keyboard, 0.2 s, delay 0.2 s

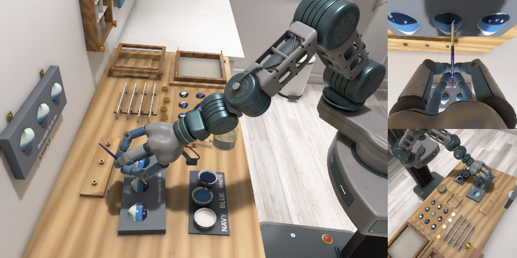R -125 554 518, -81 58 -6, -35 -57 -74, 12, tips 0 -15 157, 16 0 157, 0 16 157, -15 0 157. Base. Camera 670, 5 64 76, 100 -8 0

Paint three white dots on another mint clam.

> a2 f3 x12
